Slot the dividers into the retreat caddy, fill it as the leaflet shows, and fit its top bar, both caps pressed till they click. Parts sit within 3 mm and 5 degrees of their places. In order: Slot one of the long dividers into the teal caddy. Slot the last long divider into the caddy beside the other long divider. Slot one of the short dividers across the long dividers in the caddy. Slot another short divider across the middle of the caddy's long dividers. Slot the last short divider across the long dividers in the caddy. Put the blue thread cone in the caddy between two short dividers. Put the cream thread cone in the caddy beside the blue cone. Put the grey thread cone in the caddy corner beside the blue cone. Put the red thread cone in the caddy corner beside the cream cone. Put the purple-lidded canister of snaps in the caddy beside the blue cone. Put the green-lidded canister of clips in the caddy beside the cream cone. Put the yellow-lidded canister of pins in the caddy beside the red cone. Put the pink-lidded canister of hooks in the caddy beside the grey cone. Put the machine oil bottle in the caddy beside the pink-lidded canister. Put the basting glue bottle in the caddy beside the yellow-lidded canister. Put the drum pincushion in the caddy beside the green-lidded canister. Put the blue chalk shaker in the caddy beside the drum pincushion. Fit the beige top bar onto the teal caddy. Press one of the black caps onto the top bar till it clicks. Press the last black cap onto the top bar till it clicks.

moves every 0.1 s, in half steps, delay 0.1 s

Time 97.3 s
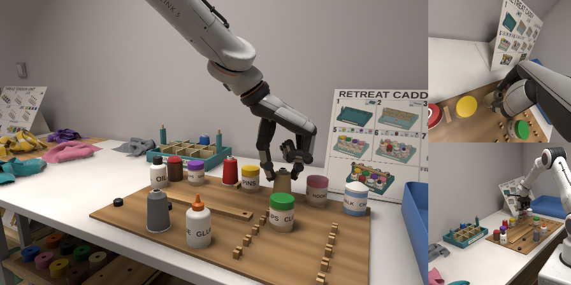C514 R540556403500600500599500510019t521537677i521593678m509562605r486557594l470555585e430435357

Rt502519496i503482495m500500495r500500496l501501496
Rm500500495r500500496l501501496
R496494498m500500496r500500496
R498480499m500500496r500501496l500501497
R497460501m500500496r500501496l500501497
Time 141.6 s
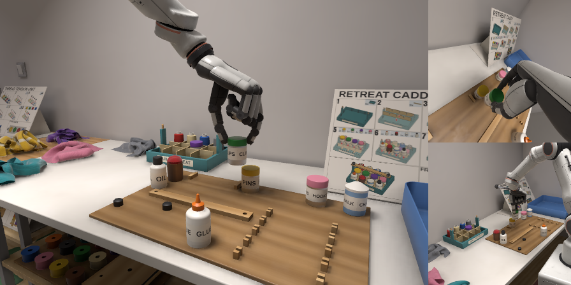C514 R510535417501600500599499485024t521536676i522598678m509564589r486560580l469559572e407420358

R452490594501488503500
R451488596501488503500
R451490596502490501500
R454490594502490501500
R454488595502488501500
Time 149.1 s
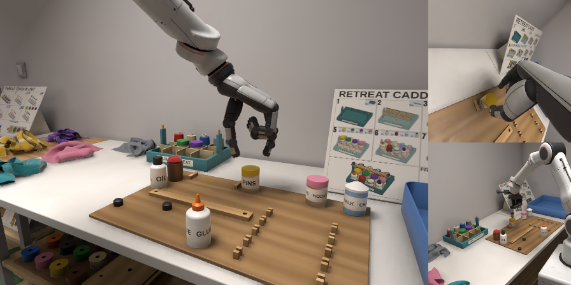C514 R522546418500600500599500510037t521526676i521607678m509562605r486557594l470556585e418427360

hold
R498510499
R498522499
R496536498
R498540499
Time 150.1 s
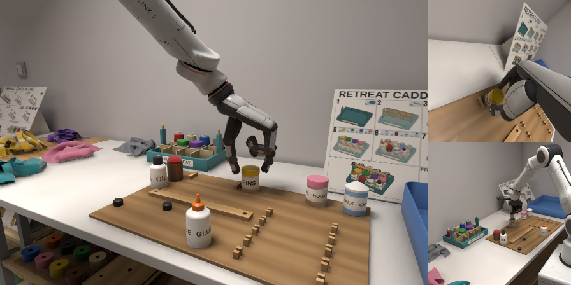C514 R522557418500600500599500510031t521530676i521603678m509562605r486557594l470556585e422431363

Rt500504500i500495500
Ri500495500
Rt500504500i500495500
Rt500499500i500495500
Rt500502499i500497499
Rt501509498i501491498m500500497r500500497l501500497
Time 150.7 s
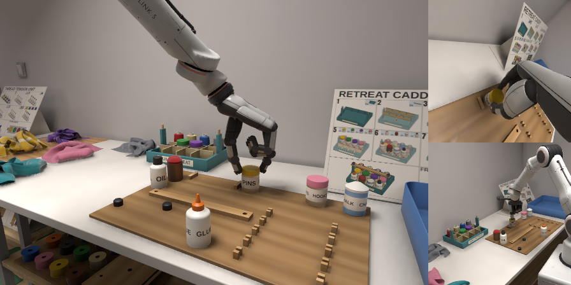C514 R522557418500600500599500510026t521533677i522598678m509562605r486557594l470556585e422431363

Rt502518496i502485496m500500495r500500496
R498494499t502519496i502483496r500500496l501501496
R498480499i502483496m500500495r500500496l501501496
R495464502m500500496r500500496
R481450522m500500496r500501496l501501497
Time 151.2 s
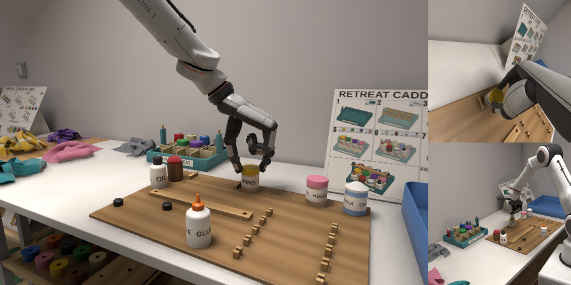C514 R522555418500600500599500510023t521535676i522597678m509562598r486557588l470557579e420429362

R464448545m500500496r500501496l500501497
R449452567500496500500m500500496r499501496l500501497
R442462577499494502500m500500496r499501496l500501497
R439472580499494502500m500501496r499501497l500501497
R439476580500494500500
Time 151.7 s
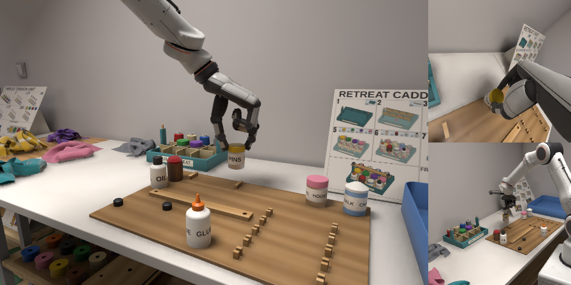C514 R512544431500600500599500512023t521535676i522597678m509562593r486558583l470558575e413426364

R439476580500494500500m500502498r500502498l500501498
R438474581500494500500
R438478581501494503500
R438476581501494503500
R439478580500494500500
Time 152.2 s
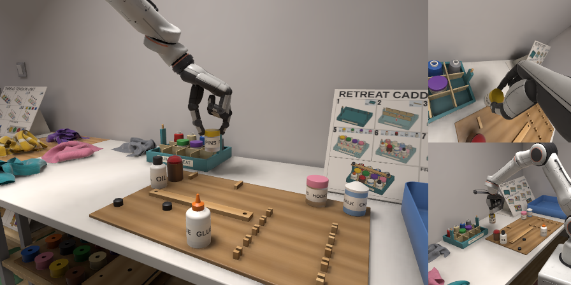C514 R494537456500600500598500518024t521535676i522597678m509564589r486560580l469560572e405427373

R441478580502494501500
R441478580502494501500
R441476580502494501500
R439476580500494500500
R440476578500494500500
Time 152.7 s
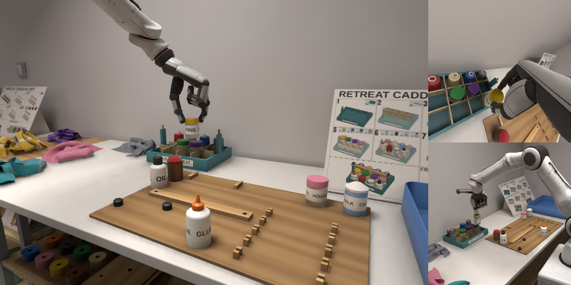C514 R479532477500600500598500522024t521535676i522597678m509564589r486560580l469560572e401430380

R439478580502494501500
R441478580501494503500
R442478577502494501500
R449480567502496501500
R461484550
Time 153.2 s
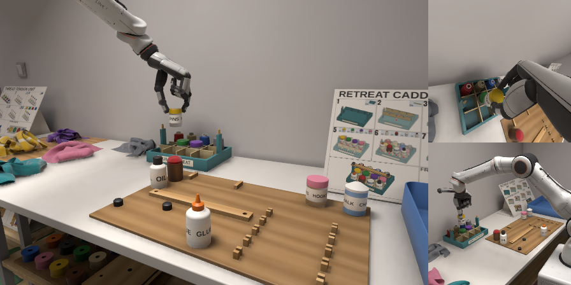C514 R463526499500600499596500527024t521535676i522597678m509564589r486560580l469560572e396438391

R475488535
R489494515
hold
hold
hold
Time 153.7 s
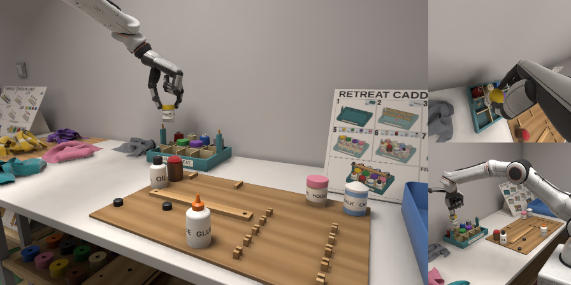C514 R457524507500600499596500528024t521535676i522597678m509564589r486560580l469560572e395443396

hold
R502498496
R504496495
hold
hold
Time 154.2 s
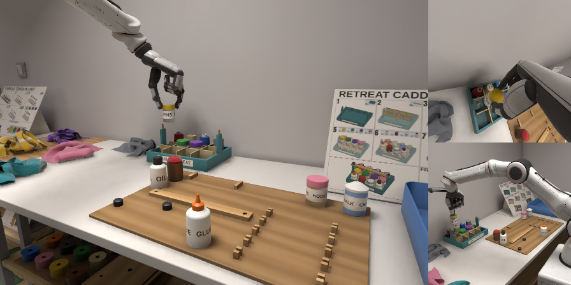C514 R458524507500600500596500528024t521535676i522597678m509564589r486560580l469560572e395443396

hold
R499512497
R499528497
R501546498
R501556498
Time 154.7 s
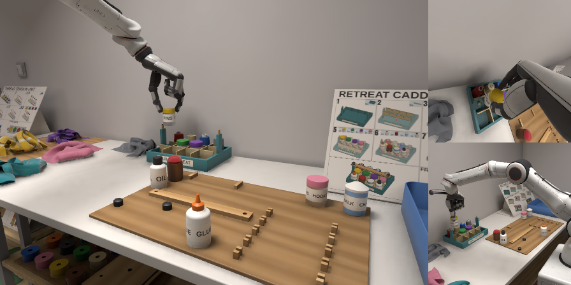C514 R458530507500600500596501528024t521535676i522597678m509564589r486560580l469560572e395444397

R499568497498500499500
R499570497
R498566499501500498500
R499564497501500498500
R499554497
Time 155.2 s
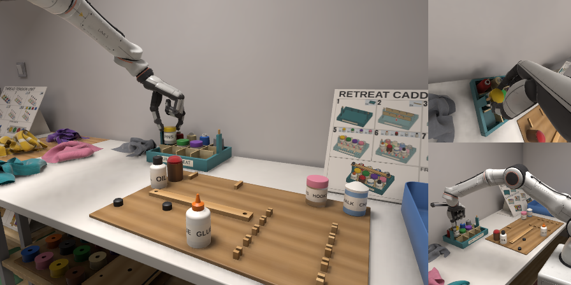C514 R457549507500600499596500528024t521535676i522597678m509564589r486560580l469560572e396450401

R501542498
R501528498
R499518497
R499508497
hold
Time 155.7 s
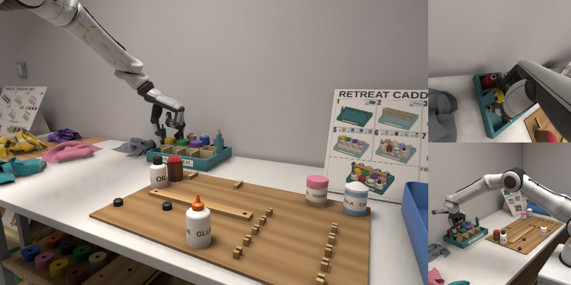C514 R457557507501600499596500528024t521535676i522597678m509564589r486560580l469560572e397453402

hold
R501500498t500509498i501491498
R501502498t499500500i500499500
Rt500499500i500501500
Rt500499500i500502500
R499500497t500498500i500502500
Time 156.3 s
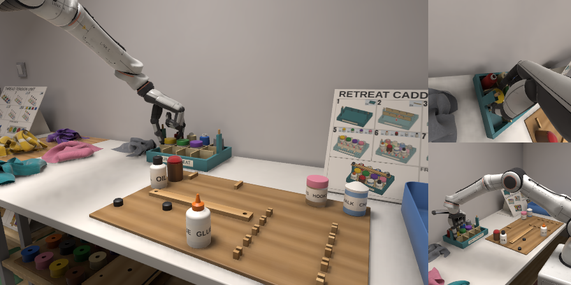C514 R458557507501600499596500528026t521534676i522598678m509564589r486560580l469560572e397454402

R499494497t500501500i500499500
R499476497t500495500i500505500m500499502r500499502l500499502
R503458495t501494500i500506500m500499508r500496504
R511432485500498500500i500506500m500497511r500498508l501497507
R524420472500496500500i500503500m500498510r500499506l502496506
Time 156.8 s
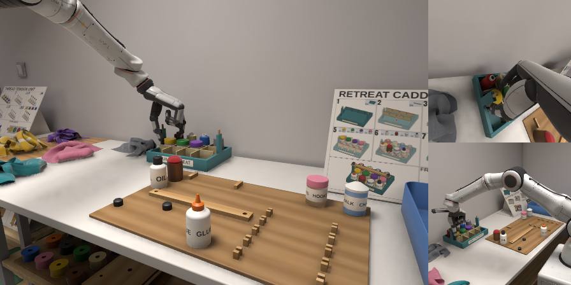C514 R457553507501600499596500528033t521529676i522603678m509563592r486558582l469559574e396451401

R544430452500490500500m500500507r500500504l501498507
R560452433500484500500m500501505r500500503l501499505
R571474423499480502500r500500503l500501504
R572488421499480502500r500500503l500500503
R574498417500478500500r500500503
